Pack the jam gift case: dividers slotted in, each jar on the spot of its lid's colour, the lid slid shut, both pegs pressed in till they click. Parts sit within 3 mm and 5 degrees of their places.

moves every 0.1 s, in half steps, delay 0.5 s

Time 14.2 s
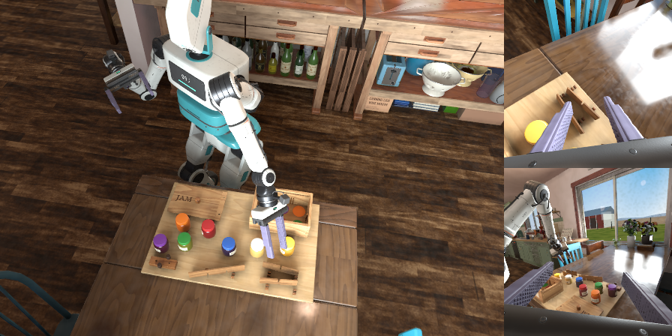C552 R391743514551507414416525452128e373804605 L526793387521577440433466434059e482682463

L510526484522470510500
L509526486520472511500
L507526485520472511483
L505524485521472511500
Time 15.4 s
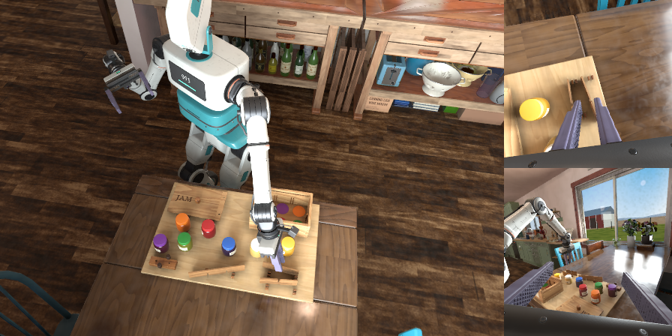C552 R391743514551507414416525452128e373804605 L529804380525594478472486405024e503695451

L501508498499498502500
hold
hold
L503516499
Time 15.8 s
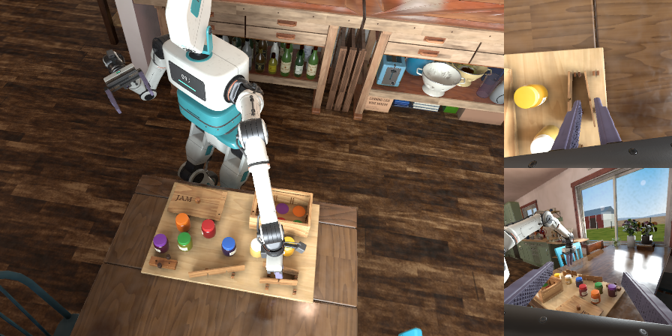C552 R391743514551507414416525452128e372804605 L528811376516599498492499400024e502710443

L504536499500498500500
L504550499
L503552497
L503546499
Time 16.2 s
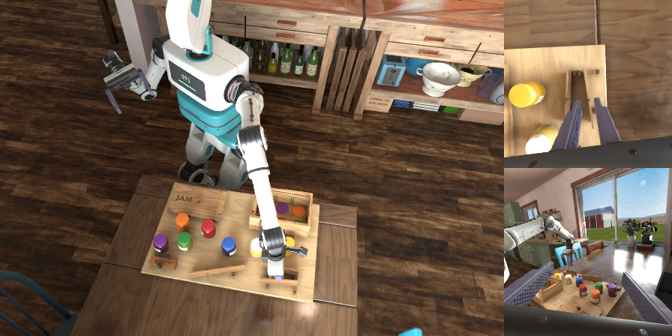C552 R391743514551507414416525452128e373804605 L528814376514599499494500400024e502714442

L500534500
L500518500
hold
hold
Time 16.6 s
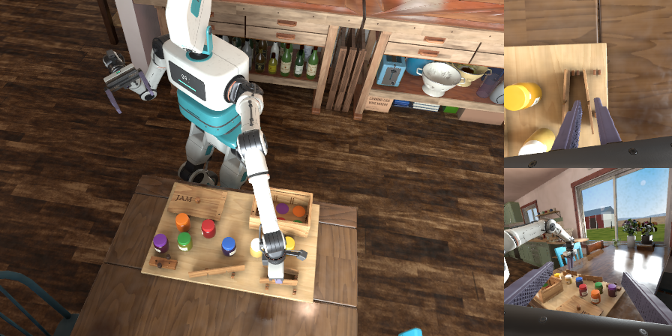C552 R391743514551507414416525452128e373804605 L529820375514599499495500400024e502719441

L500500500500500500476
hold
hold
hold
